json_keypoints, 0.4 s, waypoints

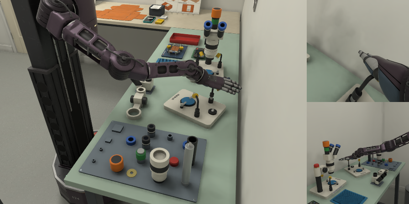R 697 10 67, 27 28 -92, 95 6 30, 25, tips 47 87 62, 22 121 81, 4 129 86, -14 119 85, -34 103 72. Base. Camera 672 -918 651, -23 78 -59, 96 28 0
{"arm": {"points": [664.3, -24.4, 177.6, 675.6, 8.4, 60.6, 718.3, 11.2, 74.1], "thumb": [47.0, 87.3, 62.3], "index": [22.5, 120.8, 81.1], "middle": [3.7, 128.9, 85.8], "ring": [-14.3, 119.4, 84.9], "little": [-33.7, 103.2, 71.6]}, "base": [0.0, 0.0, 0.000]}

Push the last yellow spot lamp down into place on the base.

{"arm": {"points": [663.0, -21.5, 163.4, 674.0, 11.0, 46.3, 716.7, 13.8, 59.6], "thumb": [46.3, 87.2, 62.5], "index": [22.4, 120.4, 81.5], "middle": [3.8, 128.8, 85.9], "ring": [-14.6, 122.2, 80.8]}, "base": [-0.2, 0.2, 0.000]}
